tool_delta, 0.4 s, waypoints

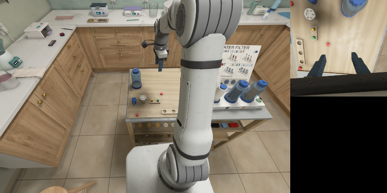R 82 481 602, 0 100 0, -20 0 98, 60. Base. Camera 703, 0 80 61, 100 0 0

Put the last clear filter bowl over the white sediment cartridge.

R636563508500500448500 B500500500
